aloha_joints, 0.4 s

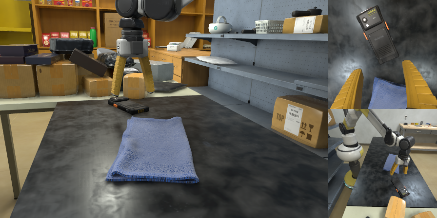R joints 40 55 122 0 91 -139, 568 -445 70, -1 1 -100, -99 -17 1, 94. Torso joints 41. Camera 702 319 248, -28 -92 -28, -96 29 2
[0.691, 0.965, 2.125, 0.001, 1.585, -2.428, 0.85, 0.041]

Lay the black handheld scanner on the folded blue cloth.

[0.723, 0.997, 2.093, 0.000, 1.579, -2.665, 0.85, 0.041]
